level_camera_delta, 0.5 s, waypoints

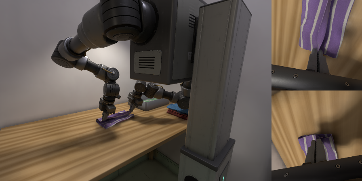R -25 338 921, -28 91 29, 62 40 -68, 2. L -187 338 769, -28 91 30, 62 41 -68, 3. Base. Camera 391, 0 21 98, 100 -2 0

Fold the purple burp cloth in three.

R522528475485500485498 L522528476484500485503
